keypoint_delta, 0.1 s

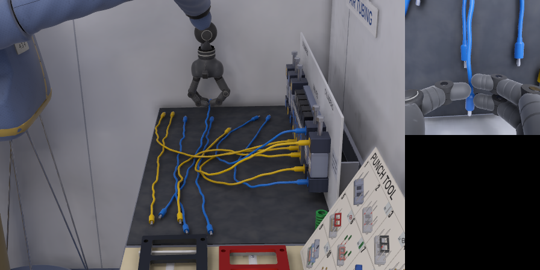R -1 777 2040, 1 100 4, -99 1 17, 1, tips 0 -14 159, 15 8 160, -15 12 159. Base. Camera 821, -1 40 92, 100 3 0

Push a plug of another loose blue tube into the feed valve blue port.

R500490500496500501505500499t500504497i500495498m500497499 B500500500
